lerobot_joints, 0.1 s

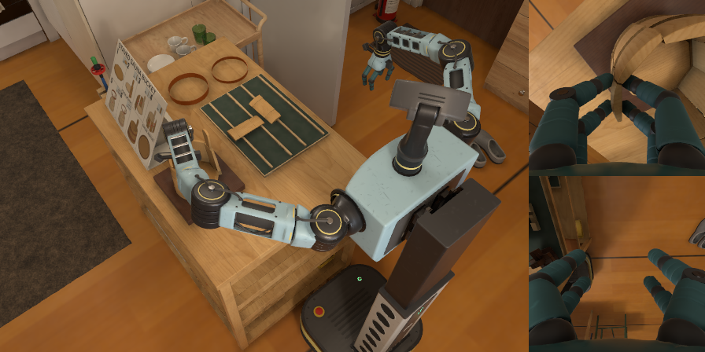R joints 99 55 -122 60 -74 72 -89, 542 -473 99, 0 -2 -100, 0 -100 2, 68, tips 19 -42 131, 19 42 131, -19 42 131, -19 -42 131. L joints 103 47 -116 68 -75 80 -15, 565 351 157, -2 0 -100, 84 -55 -2, 3, tips 19 9 131, 19 -10 130, -19 -10 131, -19 11 130. Torso joints 767. Base. Camera -257 608 1328, 48 -31 -82, -60 -80 -5
{"right_j1.pos": 98.9, "right_j2.pos": 54.8, "right_j3.pos": -121.7, "right_j4.pos": 59.7, "right_j5.pos": -73.6, "right_j6.pos": 72.0, "right_j7.pos": -89.1, "right_grip.pos": 61, "right_thumb_x.pos": 18.7, "right_thumb_y.pos": -41.9, "right_thumb_z.pos": 130.7, "right_index_x.pos": 18.6, "right_index_y.pos": 42.4, "right_index_z.pos": 130.9, "right_middle_x.pos": -18.6, "right_middle_y.pos": 41.6, "right_middle_z.pos": 130.9, "right_ring_x.pos": -18.6, "right_ring_y.pos": -41.7, "right_ring_z.pos": 131.0, "left_j1.pos": 103.5, "left_j2.pos": 46.7, "left_j3.pos": -115.9, "left_j4.pos": 68.4, "left_j5.pos": -75.1, "left_j6.pos": 79.9, "left_j7.pos": -15.0, "left_grip.pos": 3, "left_thumb_x.pos": 18.7, "left_thumb_y.pos": 9.3, "left_thumb_z.pos": 130.5, "left_index_x.pos": 18.6, "left_index_y.pos": -10.1, "left_index_z.pos": 130.3, "left_middle_x.pos": -18.6, "left_middle_y.pos": -9.7, "left_middle_z.pos": 131.1, "left_ring_x.pos": -18.6, "left_ring_y.pos": 10.6, "left_ring_z.pos": 130.4, "t1.pos": 766.9, "forward.pos": 0.0, "left.pos": 0.0, "turn_left.pos": 0.0}

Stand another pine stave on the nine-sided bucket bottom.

{"right_j1.pos": 98.9, "right_j2.pos": 54.8, "right_j3.pos": -121.7, "right_j4.pos": 59.7, "right_j5.pos": -73.6, "right_j6.pos": 72.0, "right_j7.pos": -89.0, "right_grip.pos": 61, "right_thumb_x.pos": 18.7, "right_thumb_y.pos": -42.4, "right_thumb_z.pos": 130.7, "right_index_x.pos": 18.6, "right_index_y.pos": 42.5, "right_index_z.pos": 130.9, "right_middle_x.pos": -18.6, "right_middle_y.pos": 42.6, "right_middle_z.pos": 130.9, "right_ring_x.pos": -18.6, "right_ring_y.pos": -41.9, "right_ring_z.pos": 131.0, "left_j1.pos": 103.3, "left_j2.pos": 46.5, "left_j3.pos": -115.8, "left_j4.pos": 68.0, "left_j5.pos": -75.2, "left_j6.pos": 79.7, "left_j7.pos": -15.0, "left_grip.pos": 0, "left_thumb_x.pos": 18.7, "left_thumb_y.pos": -6.1, "left_thumb_z.pos": 123.1, "left_index_x.pos": 18.6, "left_index_y.pos": 12.8, "left_index_z.pos": 117.4, "left_middle_x.pos": -18.6, "left_middle_y.pos": 15.0, "left_middle_z.pos": 117.3, "left_ring_x.pos": -18.6, "left_ring_y.pos": -12.2, "left_ring_z.pos": 117.6, "t1.pos": 766.9, "forward.pos": 0.1, "left.pos": -0.2, "turn_left.pos": 0.0}
